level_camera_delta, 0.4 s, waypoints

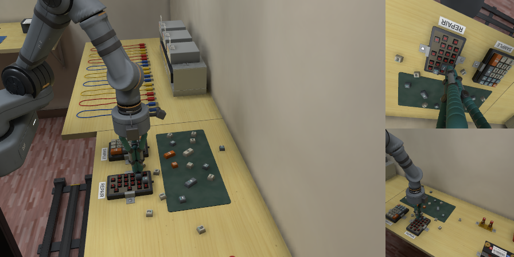R -172 640 782, 0 100 0, -95 0 32, 3. Base. Camera 687, 0 54 84, 100 1 0

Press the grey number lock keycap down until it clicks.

R500513500500500500501 B500500500
